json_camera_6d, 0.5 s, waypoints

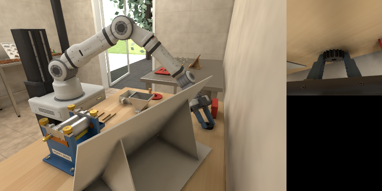R 283 125 655, 35 89 -29, 88 -21 43, 39. Base. Camera 1245, -2 -92 -39
{"arm": {"position": [0.283, 0.125, 0.655], "rotation": [-0.326, 0.408, 0.853, 0.877, -0.207, 0.434], "gripper": 0.039}, "base": [0.000, 0.000, 0.000]}

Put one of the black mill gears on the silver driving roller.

{"arm": {"position": [0.237, 0.073, 0.660], "rotation": [-0.034, 0.311, 0.950, 0.954, -0.273, 0.123], "gripper": 0.029}, "base": [0.000, 0.000, 0.000]}
